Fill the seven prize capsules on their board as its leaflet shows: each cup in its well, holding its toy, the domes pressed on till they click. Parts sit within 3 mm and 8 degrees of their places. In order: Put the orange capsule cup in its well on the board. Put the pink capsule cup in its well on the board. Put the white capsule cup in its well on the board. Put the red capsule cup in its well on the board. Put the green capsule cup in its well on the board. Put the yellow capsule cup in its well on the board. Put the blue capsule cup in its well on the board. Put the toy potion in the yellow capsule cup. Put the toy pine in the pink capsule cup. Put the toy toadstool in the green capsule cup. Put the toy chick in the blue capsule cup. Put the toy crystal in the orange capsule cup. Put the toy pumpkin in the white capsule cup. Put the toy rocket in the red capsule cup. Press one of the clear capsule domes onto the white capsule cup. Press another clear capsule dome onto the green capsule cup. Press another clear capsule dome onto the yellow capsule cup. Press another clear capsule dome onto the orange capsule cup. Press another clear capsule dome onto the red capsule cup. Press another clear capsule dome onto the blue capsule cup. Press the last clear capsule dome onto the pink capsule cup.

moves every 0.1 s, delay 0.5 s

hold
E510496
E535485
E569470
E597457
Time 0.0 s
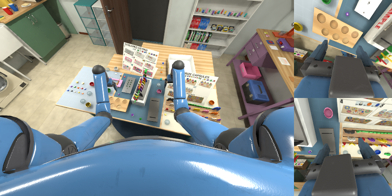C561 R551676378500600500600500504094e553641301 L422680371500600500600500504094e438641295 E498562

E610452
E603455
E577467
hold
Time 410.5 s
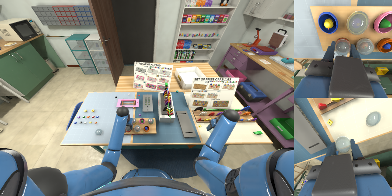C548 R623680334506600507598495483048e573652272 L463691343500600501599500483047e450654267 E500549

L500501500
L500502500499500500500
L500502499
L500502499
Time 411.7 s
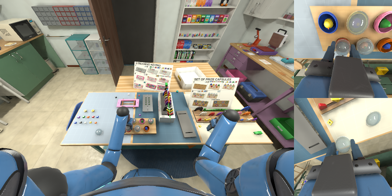C548 R623680334506600507598495483048e573652272 L463691343500600500599500483047e450654267 E500549

hold
hold
L500501500
L499502500499500500500
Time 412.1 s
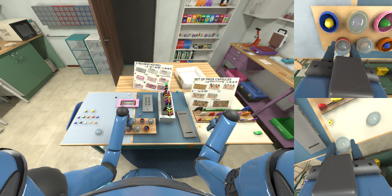C548 R623680334506600507598495483048e573652272 L463690343500600501599500483047e450655266 E500549

L499502500
L500502500
L500503500
L500503500
hold
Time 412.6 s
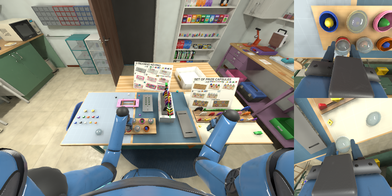C548 R623680334506600507598495483048e573652272 L463690343500600501599500483047e450655266 E500549

hold
L500498500
L500495500501500500504
L500495500
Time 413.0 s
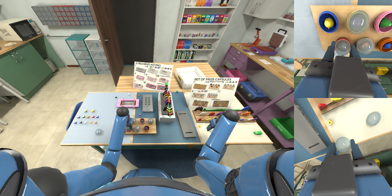C548 R623680334506600507598495483048e573652272 L463691343500600500599500483047e450655267 E500549

L500498499500500500504
hold
hold
hold
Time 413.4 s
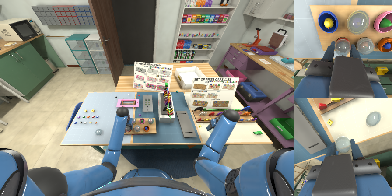C548 R623680334506600507598495483048e573652272 L463691343500600500599500483049e450654267 E500549

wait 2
L500500500
L500501500499500500500
L500502500
L500503500
L500503500
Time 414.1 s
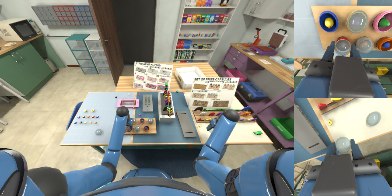C548 R623680334506600507598495483048e573652272 L463690343500600501599500483050e450655267 E500549

L500503500
hold
hold
hold
L500502499
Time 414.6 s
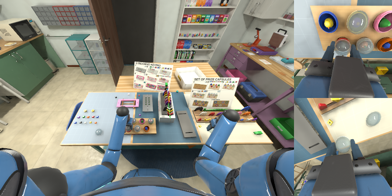C548 R623680334506600507598495483048e573652272 L463691343500600500599500483050e450654267 E500549

L500505499
L500506500
L500506500
L500509500
L500510500
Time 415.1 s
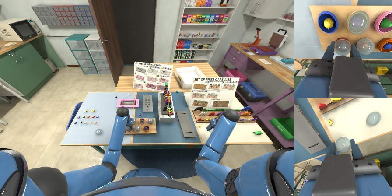C548 R623680334506600507598495483048e573652272 L463692343500600500599500483050e450654267 E500549

hold
hold
L499504499
L499499499
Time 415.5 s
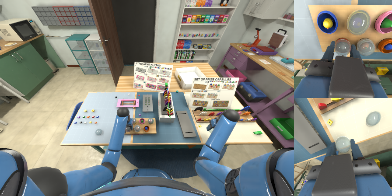C548 R623680334506600508598495483048e573652273 L463693343500600500599500483050e450655267 E500549

L499495499
L500492500
L500490500
L500490499
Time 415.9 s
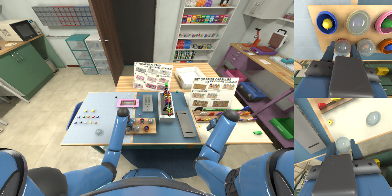C548 R623680335506600508598495483048e573652273 L463693343500600501599500483050e450655267 E500549

hold
hold
hold
L499503500
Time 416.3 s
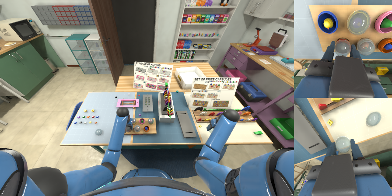C548 R623680334506600507598495483048e573651272 L463691343500600500599500483050e450654266 E500549

L498507500
L499508500
L500507500500500500513
L500504500
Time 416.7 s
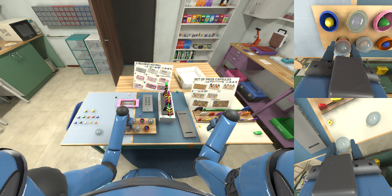C548 R623680334506600507598495483048e573652272 L463689343500600500599500483050e450654267 E500549

hold
hold
hold
hold
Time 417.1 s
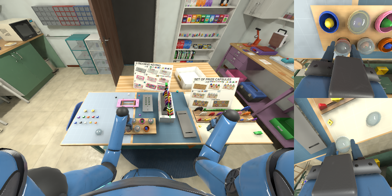C548 R623680334506600507598495483048e573652272 L462692343500600500599500483050e450654267 E500549

L500499500
L500492500502500500500
L500484501504500499500
L500478501506500499500
